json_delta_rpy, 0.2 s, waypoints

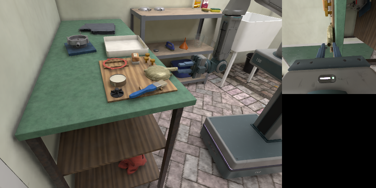R 661 9 846, 98 17 3, 3 -1 -100, 25. Base. Camera 945 662 1195, -11 -79 -60, -99 12 3

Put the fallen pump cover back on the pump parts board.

{"arm": {"position": {"x": -4.6, "y": -0.4, "z": 0.9}}, "base": {"forward": 0.1, "left": 0.0, "turn_left": 0.0}}
